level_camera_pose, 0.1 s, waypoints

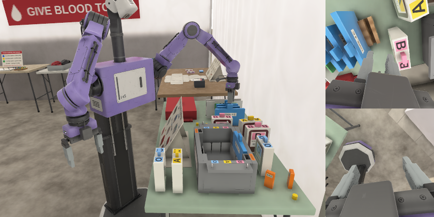R -279 401 636, 0 100 0, -69 0 -72, 94. L 410 475 1324, 0 100 -1, -54 0 -84, 29. Base. Camera 724, -2 36 93, 100 5 0
R430600409500600500431500428094 L602619581500600499446500416029 B500500500

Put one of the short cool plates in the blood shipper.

L607621611500600500476500403029
